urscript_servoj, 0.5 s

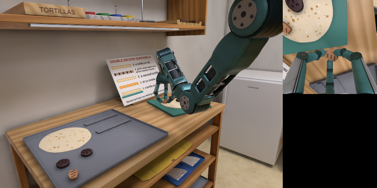R joints 27 31 102 -23 -99 -154, 482 -256 76, -1 1 -100, -43 90 1, 28, tips 0 -22 151, 19 11 151, -19 11 151. Torso joints 657. Base. Camera 13 546 384, 59 -76 -28, -79 -61 -3
servoj([0.4797, 0.5373, 1.7789, -0.3973, -1.7239, -2.6807])
rq_move(208)
set_thumb([0.000, -0.022, 0.151])
set_index([0.019, 0.011, 0.151])
set_middle([-0.019, 0.011, 0.151])
set_torso([0.657])
set_base([0.000, 0.000, 0.0000])

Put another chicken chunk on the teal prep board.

servoj([0.6643, 0.6913, 1.4288, -0.3049, -1.4827, -2.7298])
rq_move(233)
set_thumb([0.000, -0.016, 0.149])
set_index([0.011, 0.006, 0.147])
set_middle([-0.011, 0.006, 0.147])
